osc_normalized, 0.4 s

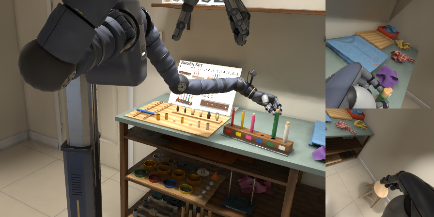R 316 -469 582, 0 0 -100, 100 0 0, 96, tips 15 -12 123, 21 106 124, 4 106 125, -13 107 122, -28 104 102. L 697 301 176, 33 -78 -53, -91 -40 2, 7, tips 15 -31 124, 15 -61 125, 7 -44 65, -10 -42 57, -22 -41 52. Base. Camera 282 -1073 643, -7 94 -33, 100 9 3

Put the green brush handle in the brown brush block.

[0.000, 0.000, 0.000, 0.000, 0.000, 0.000, -1.00, 0.000, 0.000, 0.000, 0.000, 0.000, 0.000, 0.000, 0.000, 0.000, 0.000, 0.000, 0.000, 0.000, 0.000, 0.000, 0.004, 0.002, -0.054, 0.000, 0.000, 0.000, 1.00, 0.000, 0.000, 0.000, 0.000, 0.000, 0.000, 0.000, 0.000, 0.000, 0.000, 0.000, 0.000, 0.000, 0.000, 0.000, 0.000, 0.000, 0.000]
